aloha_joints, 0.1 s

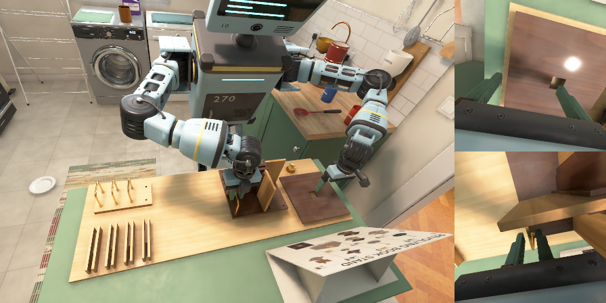R joints 115 25 -97 95 91 -83 -110, 503 -93 133, 0 -1 -100, 0 100 -1, 22. L joints 127 52 -125 100 -85 65 -136, 497 329 72, 0 0 -100, -1 -100 0, 104. Torso joints 437. Base. Camera 880 -309 749, -66 27 -70, 25 96 13
[2.216, 0.915, -2.186, 1.744, -1.489, 1.131, -2.382, 0.94, 2.003, 0.442, -1.700, 1.657, 1.583, -1.456, -1.928, 0.20, 0.437, 0.000, 0.000, 0.000]

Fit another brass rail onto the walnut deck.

[2.216, 0.915, -2.186, 1.745, -1.490, 1.131, -2.381, 0.94, 2.021, 0.449, -1.685, 1.666, 1.600, -1.477, -1.928, 0.20, 0.437, 0.000, 0.000, 0.000]
